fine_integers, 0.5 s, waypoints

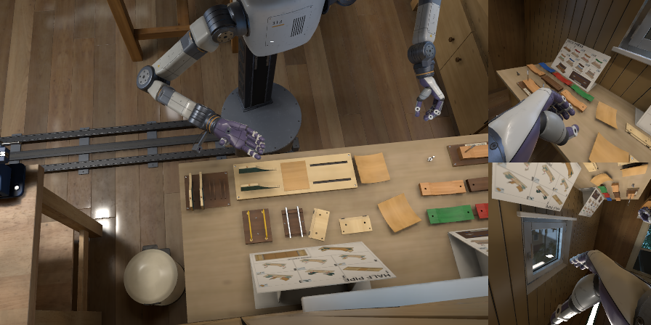R 531 -318 435, 66 -4 75, 47 80 -38, 96, tips 15 -12 123, 21 106 124, 4 106 125, -13 107 122, -28 104 102. L 539 381 202, 54 -57 -62, -73 -68 0, 18, tips 15 -30 124, 21 -64 125, 4 -63 125, -12 -64 121, -27 -66 109. Base. Camera 954 -473 1528, -33 13 -94, 34 94 1
53090,-31831,43509,-2003,7065,-6315,9600,1500,-1206,12306,2111,10568,12423,395,10637,12531,-1254,10675,12160,-2812,10442,10219,53918,38144,20177,23406,-10159,11409,1821,1525,-3027,12434,2066,-6363,12537,391,-6333,12475,-1216,-6388,12118,-2713,-6587,10882,0,0,0

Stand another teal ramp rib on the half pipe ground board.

52627,-40701,40194,8777,11538,1759,9600,1492,-1200,12307,2112,10562,12425,393,10631,12533,-1256,10666,12164,-2812,10435,10223,53920,38134,20200,23414,-10161,11409,1809,1534,-3000,12432,2063,-6353,12536,396,-6391,12482,-1214,-6394,12115,-2721,-6520,10955,-3,-19,1
